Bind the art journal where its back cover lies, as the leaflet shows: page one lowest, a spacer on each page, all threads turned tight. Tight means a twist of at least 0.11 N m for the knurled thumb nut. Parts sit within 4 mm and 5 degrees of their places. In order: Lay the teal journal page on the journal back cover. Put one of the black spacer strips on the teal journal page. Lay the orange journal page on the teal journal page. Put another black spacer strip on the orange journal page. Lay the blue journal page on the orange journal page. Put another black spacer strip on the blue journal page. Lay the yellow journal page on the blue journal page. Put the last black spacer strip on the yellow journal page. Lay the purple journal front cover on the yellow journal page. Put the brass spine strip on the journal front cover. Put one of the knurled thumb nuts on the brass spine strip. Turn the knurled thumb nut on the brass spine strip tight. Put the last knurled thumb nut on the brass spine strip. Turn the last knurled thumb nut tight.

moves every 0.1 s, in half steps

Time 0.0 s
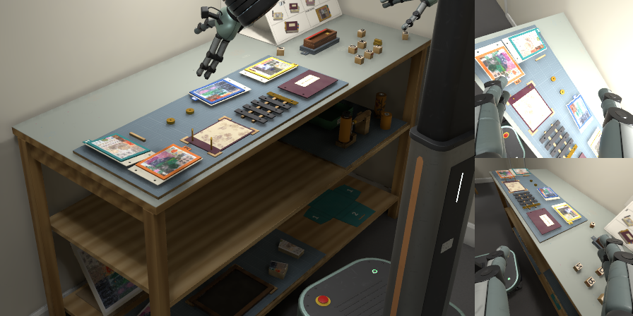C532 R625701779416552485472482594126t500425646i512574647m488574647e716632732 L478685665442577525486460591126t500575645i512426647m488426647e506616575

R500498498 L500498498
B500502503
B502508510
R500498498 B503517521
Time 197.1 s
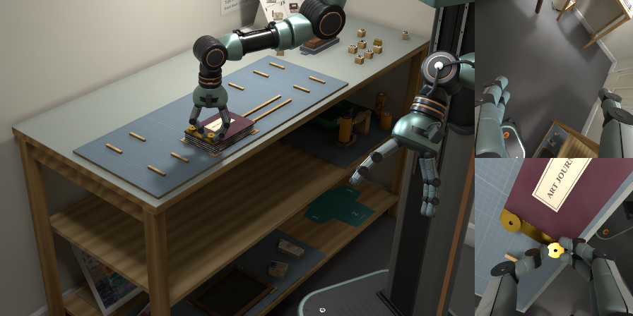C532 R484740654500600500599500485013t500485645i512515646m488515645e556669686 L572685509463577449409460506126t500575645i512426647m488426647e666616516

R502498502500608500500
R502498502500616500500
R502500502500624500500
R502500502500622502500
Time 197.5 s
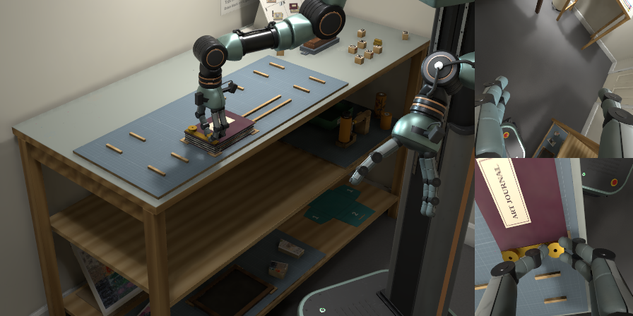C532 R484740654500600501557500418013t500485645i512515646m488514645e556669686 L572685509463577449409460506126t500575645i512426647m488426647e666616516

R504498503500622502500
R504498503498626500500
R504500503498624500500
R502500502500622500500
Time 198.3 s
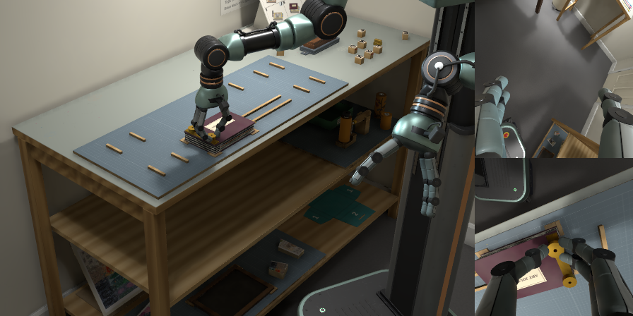C532 R485740654500600500409500458013t500485645i512514646m488514645e557669686 L572685509463577449409460506126t500575645i512426647m488426647e666616516

R502498500500624502500
R502498500500622502500
R500500500500624500500
R500500500500622500500
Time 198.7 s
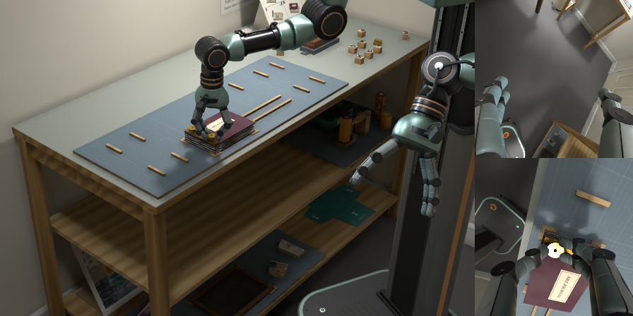C532 R485740654500600500409500542013t500485645i512514646m488514645e557669685 L572685509463577449409460506126t500575645i512426647m488426647e666616516

R500498500500624500500
R500500500500626500500
R500500502498624500500
R500498502500624502500
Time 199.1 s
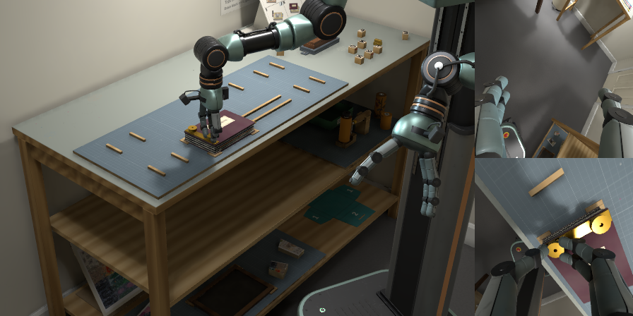C532 R484740653500600500474500597013t500485645i512514646m488514645e556669685 L572685509463577449409460506126t500575645i512426647m488426647e666616516

R500498502500622502500
R500500502500624500500
R500500502498624500500
R500498502500620500500
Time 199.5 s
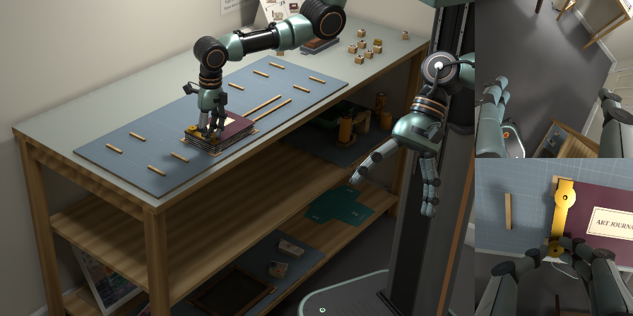C532 R484740654500600500557500582013t500485645i512515646m488514645e556669685 L572685509463577449409460506126t500575645i512426647m488426647e666616516

R500498502500594500500
R500500502500562500500
R500500502500532500500
R502498502500512500500
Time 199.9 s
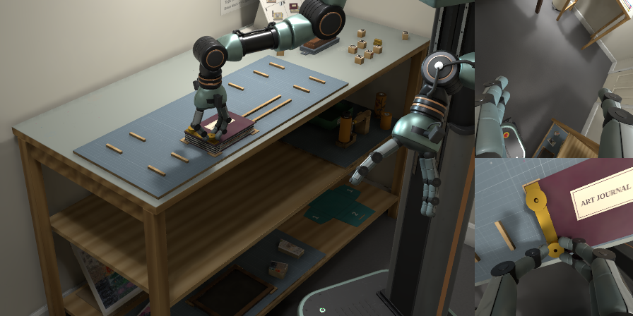C532 R484740654500600501584500555013t500485645i512515646m488514645e556669685 L572685509463577449409460506126t500575645i512426647m488426647e666616516

hold
hold
R502500502500496500500t500516493i500488496m500488496
R502500502500490500500t500506498i500496499m500496499
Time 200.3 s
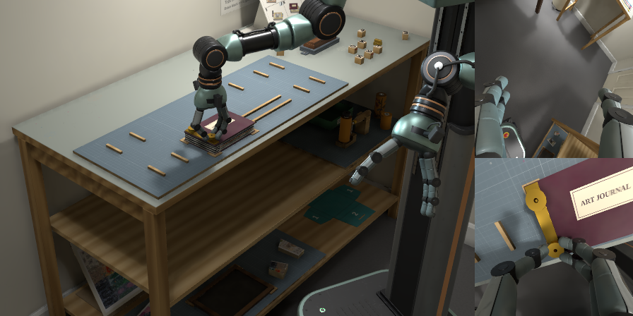C532 R484740654500600501583500556013t500485645i512515646m488515646e556669685 L572685509463577449409460506126t500575645i512426647m488426647e666616516

R502498502500476500500t500499500i500501500m500501500
R502500502500458500500t500498500i500502500m500502500
R504500501498428500500t500497500i500503500m500503500
R504500501498400500500t500496500i500504500m500504500
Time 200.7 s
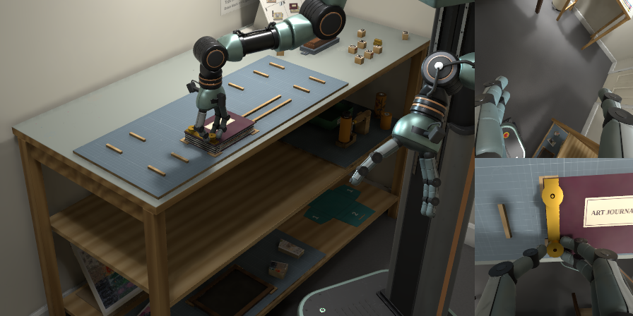C532 R484740653500600500557500582019t500481645i512518646m488517646e556669685 L572685509463577449409460506126t500575645i512426647m488426647e666616516

R504498503500386500500t500495500i500505500m500506500
R502498502500382500500t500496500
R504498503500382500500
R504498503500382500500
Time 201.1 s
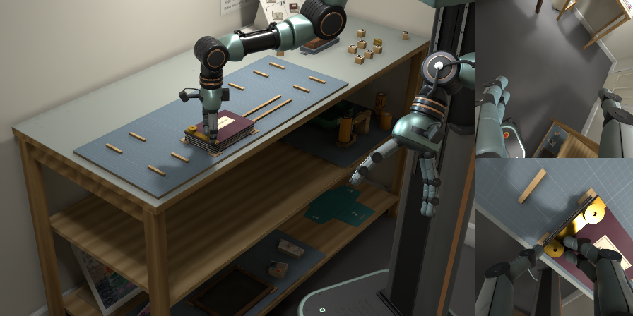C532 R485740654500600501477499597028t500477645i512522646m488522646e556669685 L572685509463577449409460506126t500575645i512426647m488426647e666616516

R504498503500384500500m500500501
R502498502498384500500
R501500504498384500500
R501500504500386500500
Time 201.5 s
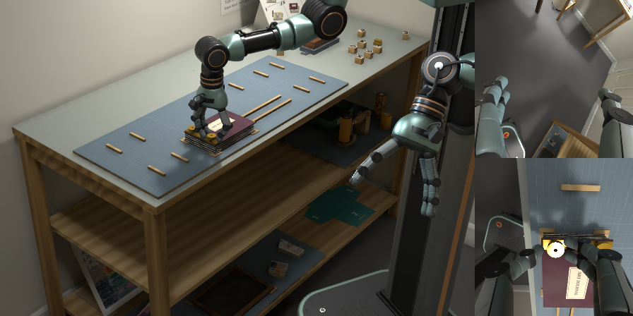C532 R485740654500600500413500550029t500477645i512522646m488522647e557669685 L572685509463577449409460506126t500575645i512426647m488426647e666616516

R501498504500384500500
R501498504500382500500
R501498504500382500500
R499498504500382500500
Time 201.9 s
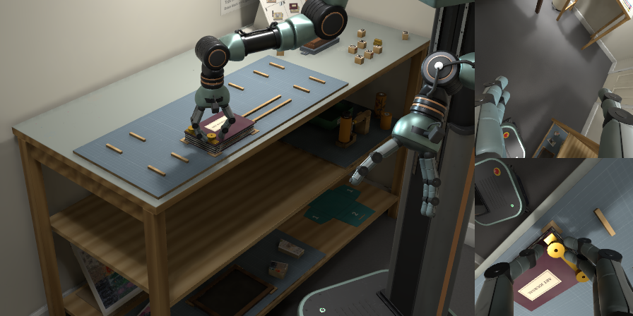C532 R485740654500600500404500471029t500477645i512522646m488522647e557669686 L572685509463577449409460506126t500575645i512426647m488426647e666616516

R499498504500382500500
R499498504500382500500
R499500504500384500500
R497498504500382500500
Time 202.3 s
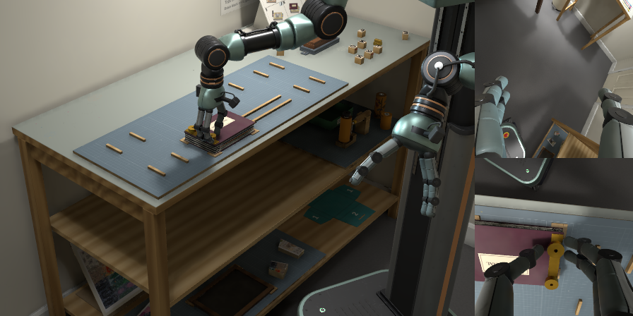C532 R485740655500600500457500410029t500477645i512522646m488522647e557669686 L572685509463577449409460506126t500575645i512426647m488426647e666616516

R498498502500382500500
R498498502500384500500
R500500502500386500500
R500500502500384500500
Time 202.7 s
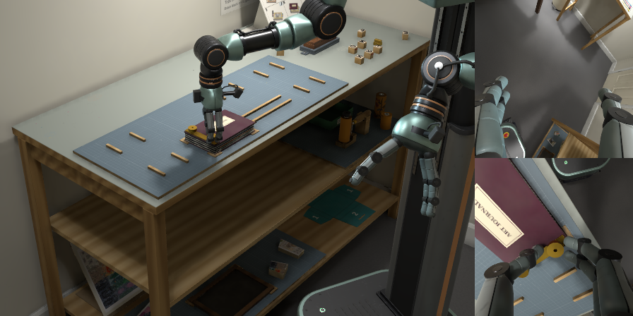C532 R484740654500600500537500407029t500477645i512522646m488522647e556669686 L572685509463577449409460506126t500575645i512426647m488426647e666616516

R500498502500384500500
R500498500500382500500
R500498500500380500500
R500500500500382500500
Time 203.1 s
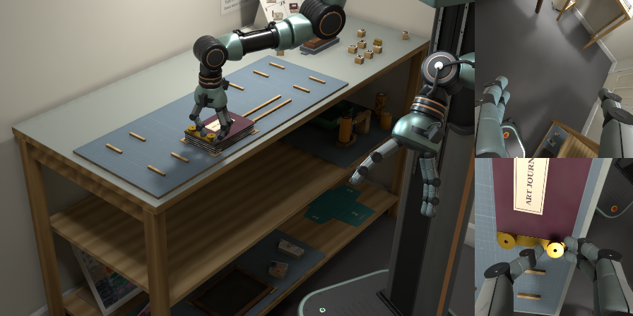C532 R484740654500600500594500465029t500477645i512522646m488522647e556669686 L572685509463577449409460506126t500575645i512426647m488426647e666616516

R500498500500384500500
R502498498500392500500
R502498500500428500500
R502500500500470500500
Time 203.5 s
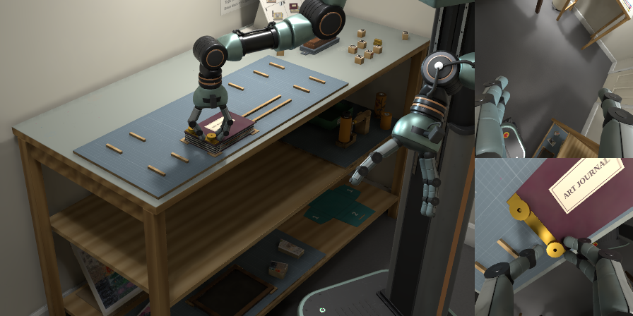C532 R484740654500600500597500525029t500477645i512522646m488522647e556669685 L572685509463577449409460506126t500575645i512426647m488426647e666616516

hold
hold
R500498502500502502500t500504500i500496500m500495500
R500498502500504502500t500511500i500489500m500489500
R502498502500508500500t500505498i500496499m500495498
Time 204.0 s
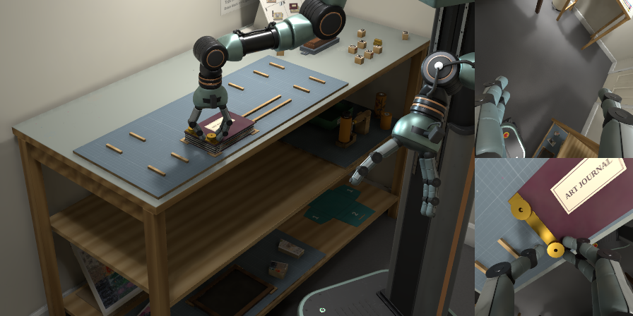C532 R484740654499600500597501525022t500480645i512519646m488519647e556669685 L572685509463577449409460506126t500575645i512426647m488426647e666616516

R502498502500514500500t500502500i500498500m500499499
R502498502500528500500t500506498i500496499m500494498
R502498502498548500500t500515495i500489497m500488497
R502498502498578500500t500522490i500483493m500481493
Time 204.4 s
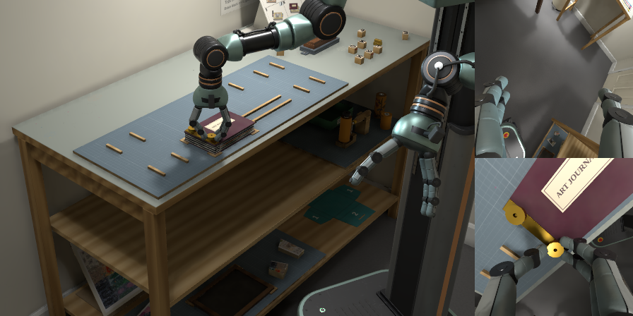C532 R484740654500600500600500505015t500484645i512516646m488515646e556669685 L572685509463577449409460506126t500575645i512426647m488426647e666616516

R501498504500606500500t500522489i500483493
R501498504500620500500t500522489i500483493m500483493
R503498505500622500500
R503498505500622500500
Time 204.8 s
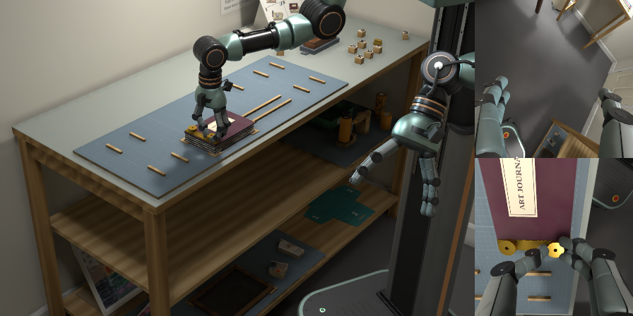C532 R484740654500600500574500433013t500485645i512515646m488514646e556669686 L572685509463577449409460506126t500575645i512426647m488426647e666616516

R504498503500626500500
R504498503500626500500
R504498503500626500500
R504498501500624500500
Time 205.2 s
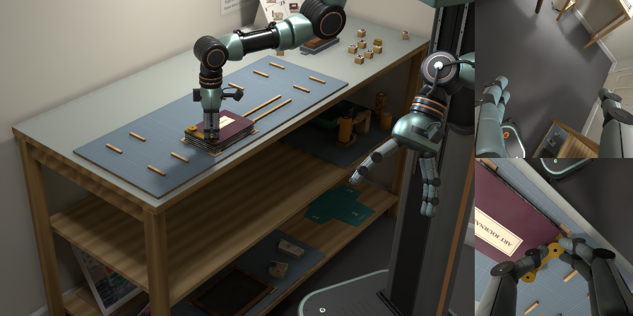C532 R484740655500600500495500400013t500485645i512515646m488514646e556669686 L572685509463577449409460506126t500575645i512426647m488426647e666616516

R504498501500622502500
R504498501500622502500
R504498501498622500500
R504498499498622500500
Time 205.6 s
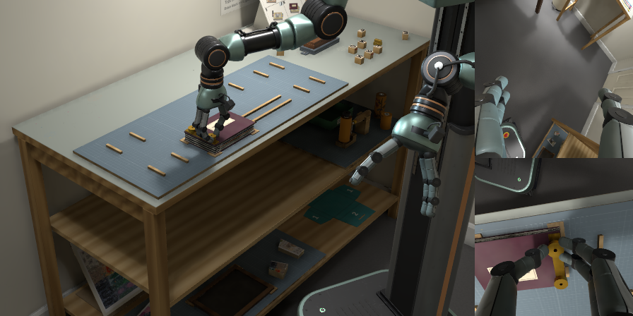C532 R485740654500600500421500438013t500485645i512515646m488514646e557669686 L572685509463577449409460506126t500575645i512426647m488426647e666616516

R502498498500624500500
R502498498500624500500
R502498498500624500500
R502498498500624500500
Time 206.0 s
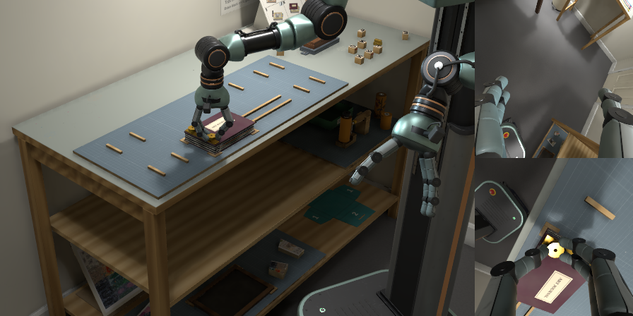C532 R485740654500600500401500510013t500485644i512515646m488514646e557669685 L572685509463577449409460506126t500575645i512426647m488426647e666616516

R500498498498624500500
R500498500498624502500
R500498500500624502500
R500498500500624500500
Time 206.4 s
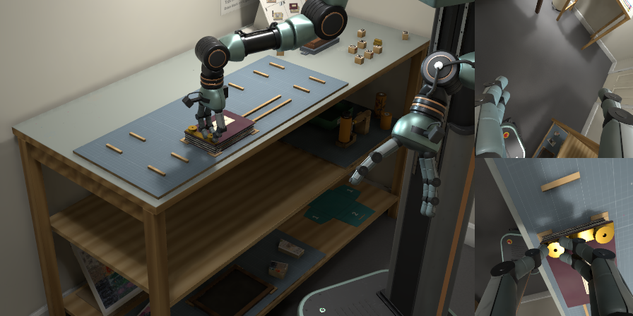C532 R485741654499600500453500588013t500485644i512515646m488514646e557669685 L572685509463577449409460506126t500575645i512426647m488426647e666616516

R498498500500624500500
R498498502498624500500
R500498502498624500500
R500498502500624500500
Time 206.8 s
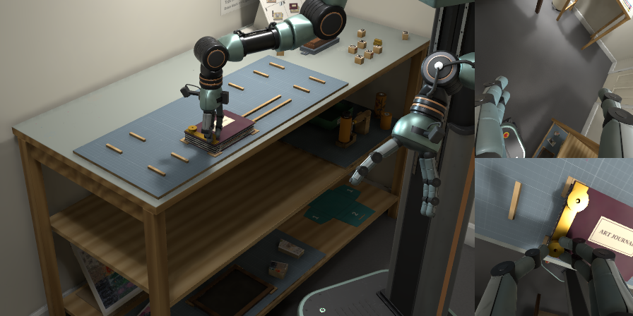C532 R484741653500600500537500593013t500485644i512515646m488514646e556669685 L572685509463577449409460506126t500575645i512426647m488426647e666616516

R500498502500618500500
R500498502500584500500
R502498502500544500500
R502498502500516500500
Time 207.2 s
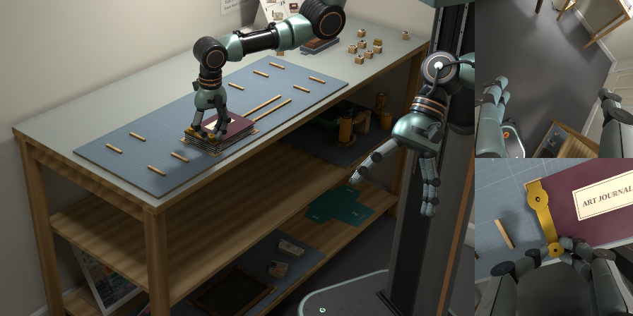C532 R484741654500600500583500556013t500485644i512515646m488514646e556669685 L572685509463577449409460506126t500575645i512426647m488426647e666616516

hold
hold
R502498502500496500500t500516493i500487495m500487495
R502498502500492500500t500506498i500496499m500496499
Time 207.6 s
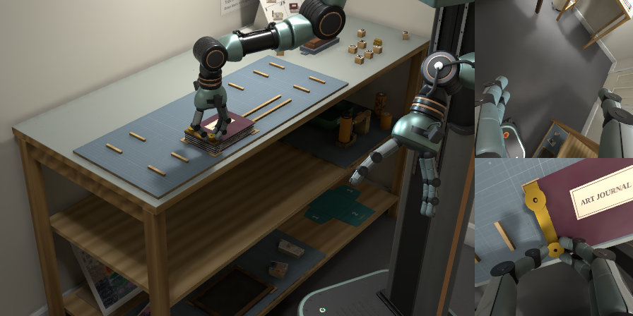C532 R484741654500600500584500555013t500485645i512515646m488514646e556669685 L572685509463577449409460506126t500575645i512426647m488426647e666616516

R502496502500476500500t500499500i500501500m500501500
R502496502500458502500t500498500i500502500m500502500
R502498502500426500500t500497500i500503500m500503500
R502498502500400500500t500497500i500504500m500504500
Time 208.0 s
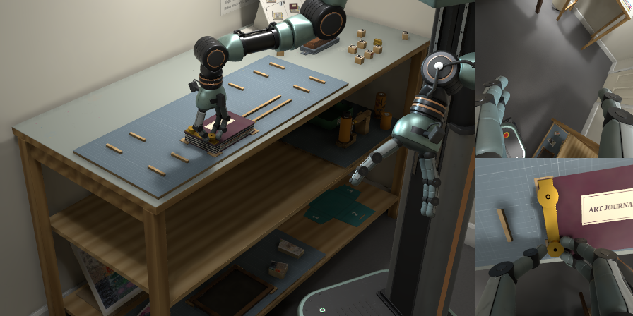C532 R484740654500600500564500577018t500482645i512518646m488516646e556669685 L572685509463577449409460506126t500575645i512426647m488426647e666616516

R502498500500386500500t500495500i500505500m500506500
R504498501498384500500m500506500
R504500503500382500500m500503500
R503500505500384500500
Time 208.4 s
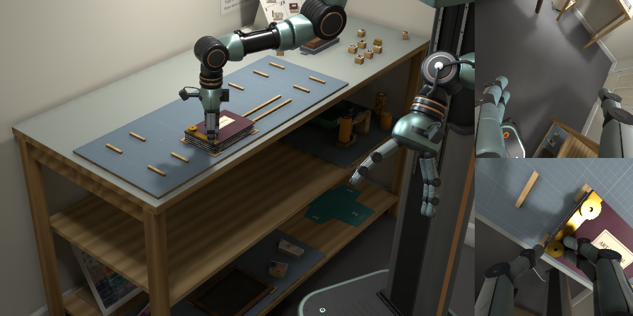C532 R484740653500600500489500599028t500477645i512522646m488523646e556669685 L572685509463577449409460506126t500575645i512426647m488426647e666616516

R504498503500382500500
R503498505500384500500
R501498504500384500500
R501498504500382500500
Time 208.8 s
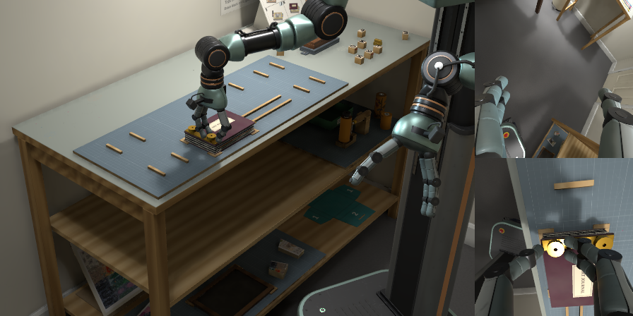C532 R485740654500600500419500559029t500477645i512522646m488523646e557669685 L572685509463577449409460506126t500575645i512426647m488426647e666616516

R499498504500382500500
R501500504500384500500
R499498504500384500500
R501498504500384500500
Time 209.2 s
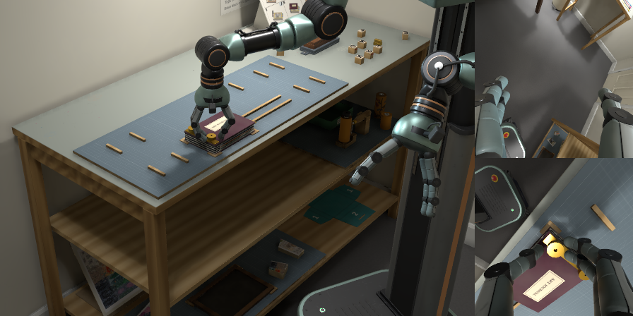C532 R485740654500600500402500480029t500477645i512522646m488523646e557669686 L572685509463577449409460506126t500575645i512426647m488426647e666616516

R499498504500384500500
R499500504500382500500
R497498504500384500500
R499498504500384500500
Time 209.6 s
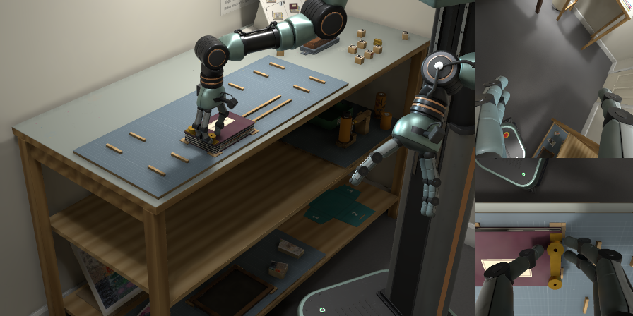C532 R484740654500600500448500415029t500477645i512522646m488523646e557669686 L572685509463577449409460506126t500575645i512426647m488426647e666616516

R500498502500384500500
R500500502500384500500
R498498502500384500500
R498498502500384500500
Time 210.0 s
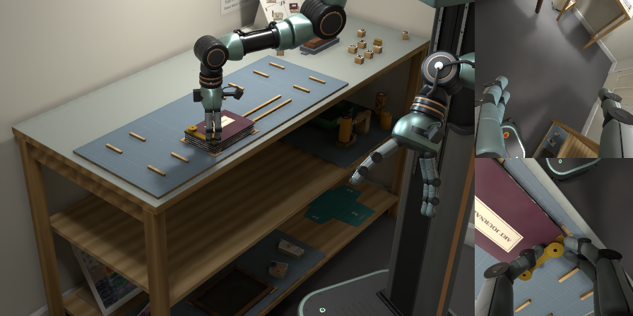C532 R484740654500600500527500404029t500477645i512522646m488523646e556669686 L572685509463577449409460506126t500575645i512426647m488426647e666616516

R500498500500382500500
R500500500500384500500
R500500500500384500500
R500498500500384502500
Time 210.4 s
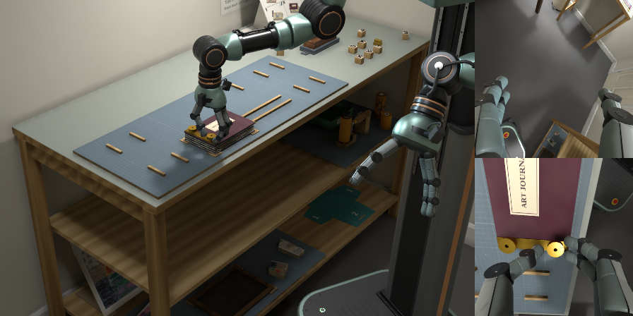C532 R484740654500600500589500454029t500477645i512522646m488523646e556669686 L572685509463577449409460506126t500575645i512426647m488426647e666616516

R502498500500382502500
R502498500500390500500
R502500500500430500500
R502498500500472500500
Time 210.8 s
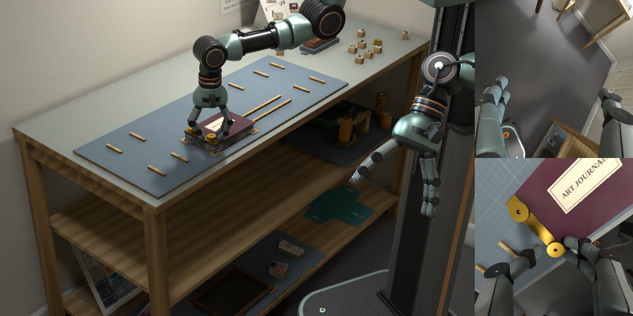C532 R484740654500600500597500523029t500477645i512522646m488523646e556669685 L572685509463577449409460506126t500575645i512426647m488426647e666616516

hold
hold
R500500502500502500500t500503500i500496500m500496500
R500500502500504500500t500511500i500489500m500489500
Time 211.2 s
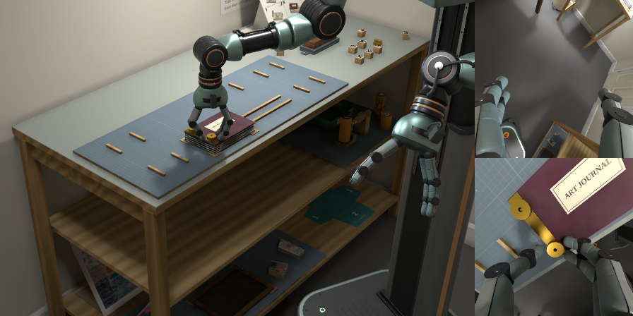C532 R484740654500600500597500525026t500478645i512521647m488521647e556669685 L572685509463577449409460506126t500575645i512426647m488426647e666616516

R502500502500508500500t500505499i500496499m500496499
R502498502500514500500t500501500i500498500m500498500
R502498502500528500500t500505498i500496498m500495498
R500498502500548500500t500514495i500489497m500489497
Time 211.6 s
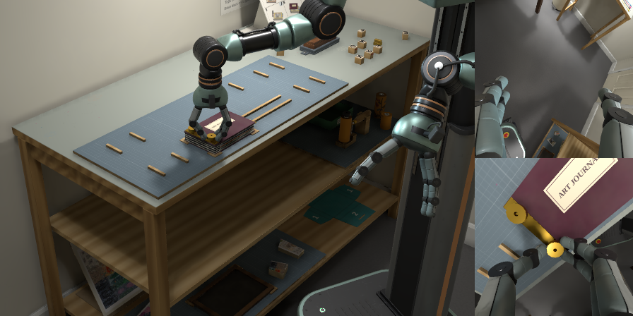C532 R484740654500600500599500511017t500482645i512516646m488517646e556669685 L572685509463577449409460506126t500575645i512426647m488426647e666616516

R500500502500580500500t500522490i500483493m500482493
R501498504500606500500t500522490i500483493m500483493
R501498504500620502500i500483493
R503498505500624502500
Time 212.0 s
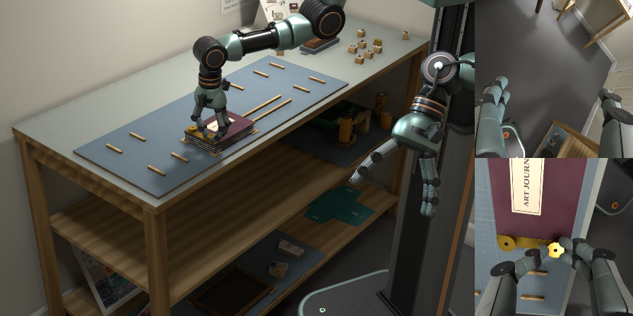C532 R484741654500600500581500441013t500485644i512515646m488514646e556669685 L572685509463577449409460506126t500575645i512426647m488426647e666616516

R504498503500624500500
R504498503498624500500
R504498503500624500500
R504498503500624500500
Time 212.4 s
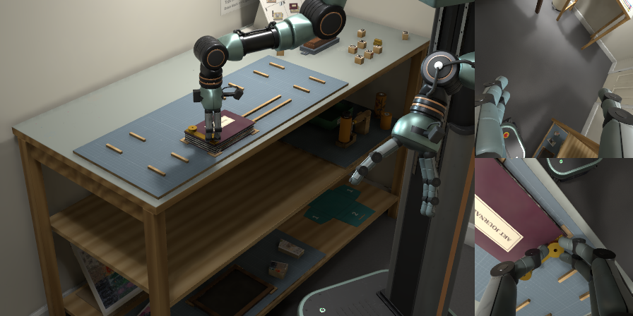C532 R484741655500600500508500400013t500485644i512515646m488514646e556669686 L572685509463577449409460507126t500575645i512426647m488426647e666616516

R504498501500624500500
R504498501500626500500
R504498501500624500500
R504498501500624500500
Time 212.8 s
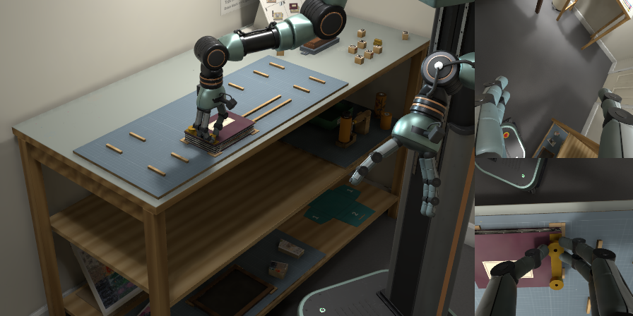C532 R485741654500600500428500430013t500485644i512515646m488514646e556669686 L572685509463577449409460506126t500575645i512426647m488426647e666616516

R504498501500626502500
R502498498500624502500
R502498498500622500500
R502498498498624500500
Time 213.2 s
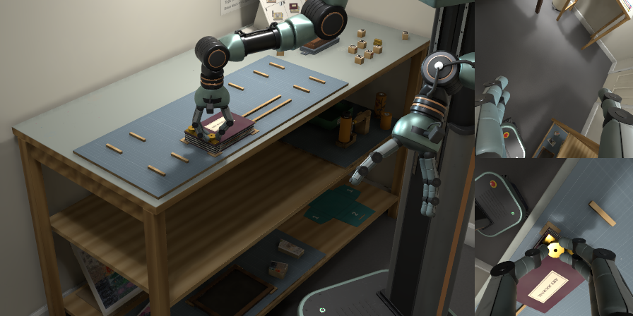C532 R485741654500600500401500511013t500485644i512515646m488515646e557669685 L572685509463577449409460506126t500575645i512426647m488426647e666616516

R500498498498624500500
R500498500500622500500
R500498500500622500500
R500498500500624500500
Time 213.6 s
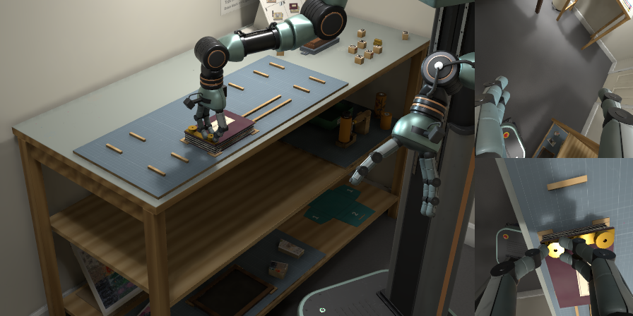C532 R485741654500600500443500582013t500485644i512515646m488515646e557669685 L572685509463577449409460506126t500575645i512426647m488426647e666616516

R500498500500624500500
R500498500500624500500
R500498502500626500500
R500498502500624500500
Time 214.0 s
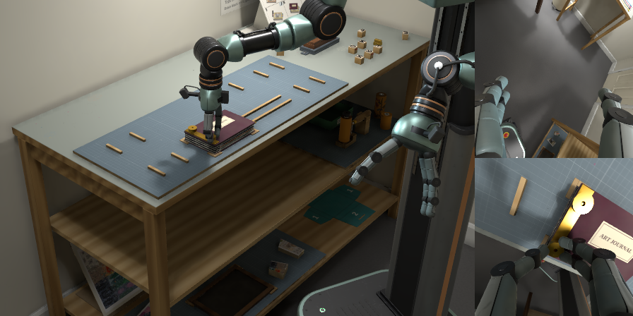C532 R484741653500600500527500596013t500485644i512515646m488514646e556669685 L572685509463577449409460506126t500575645i512426647m488426647e666616516

R500498502500622500500
R500498502500618502500
R500498502500582502500
R502498502500542500500
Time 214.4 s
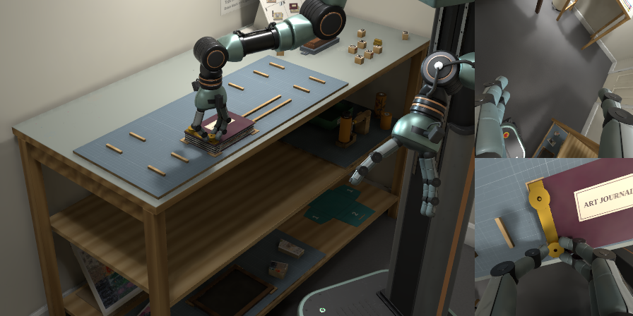C532 R484741654499600500582500557013t500485644i512515646m488514646e556669685 L572685509463577449409460506126t500575645i512426647m488426647e666616516

R502498502500516500500
hold
hold
hold
R502498502500496500500t500511496i500491497m500492497
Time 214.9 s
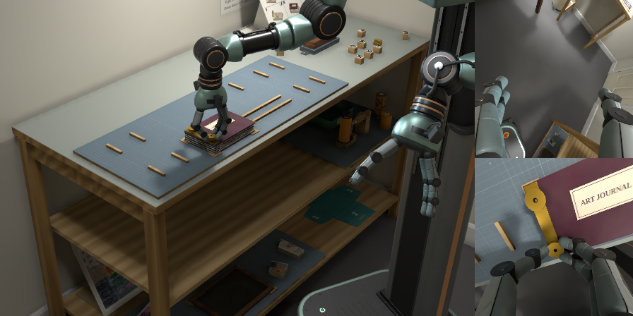C532 R484741654500600500584500554013t500485644i512515646m488514646e556669685 L572685509463577449409460506126t500575645i512426647m488426647e666616516

R502498502500492500500t500501500i500499500m500499500
R502498502500478500500t500499500i500501500m500502500
R502496500498458500500t500498500i500503500m500503500
R502498500498426500500t500497500i500503500m500504500
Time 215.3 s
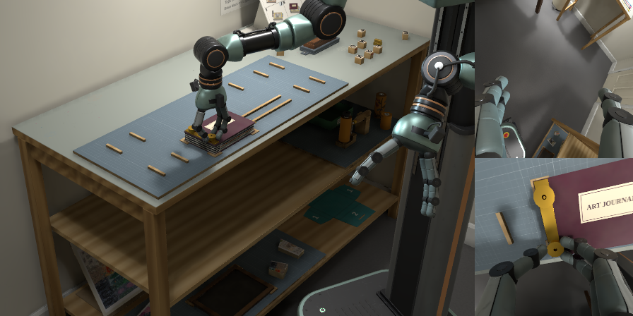C532 R484740653500600500570500571019t500482645i512518646m488517646e556669685 L572685509463577449409460506126t500575645i512426647m488426647e666616516

R502498502500400500500t500497500i500504500m500504500
R502498502500388500500t500497499i500503499
R504498501500384500500m500502500
R504498503500382500500t500498500i500502500m500502500
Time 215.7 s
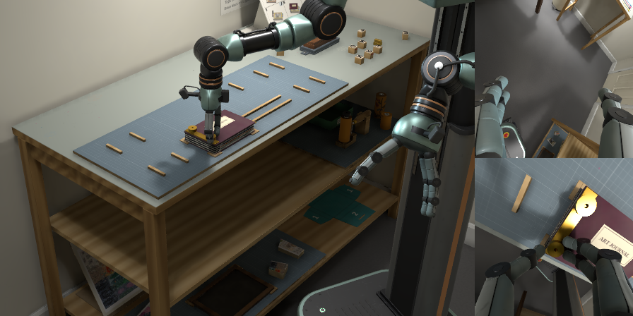C532 R484740653500600500499500600025t500479644i512521646m488520646e556669685 L572685509463577449409460506126t500575645i512426647m488426647e666616516

R504500503500380500500t500498501
R503500505500384500500i500501501
R503498505500382500500
R501498504500384500500t500499500m500501500
